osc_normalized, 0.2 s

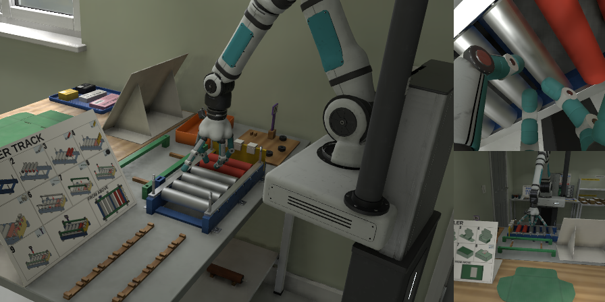R 483 -35 102, 3 -2 -100, -98 -17 -2, 27, tips 0 -22 146, 113 -37 129, 12 18 146, -12 18 146, -113 -37 129. Base. Camera -289 1046 756, 51 -75 -42, -81 -58 7

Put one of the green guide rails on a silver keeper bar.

[0.326, -0.015, -0.006, 0.024, 0.017, 0.000, 0.64, 0.000, 0.000, 0.000, 0.010, -0.001, -0.008, 0.000, 0.000, 0.000, 0.000, 0.000, 0.000, 0.000, 0.000, 0.000, 0.000, 0.000, 0.000]
